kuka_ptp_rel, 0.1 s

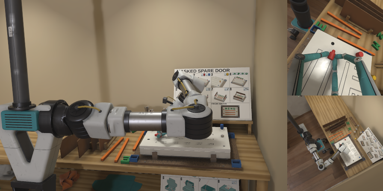R joints 130 93 -112 110 124 -87 24, 450 -404 96, 4 57 -82, 100 -7 -1, 11, tips 0 -27 199, 4 1 200, -4 1 200. Torso joints 260. Base. Camera -780 -635 609, 94 23 -25, 22 -97 -6

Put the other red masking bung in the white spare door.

PTP_REL {A1 -0.16, A2 -2.29, A3 0.72, A4 3.23, A5 -4.01, A6 -1.70, A7 5.84}
GRIP(13.0)
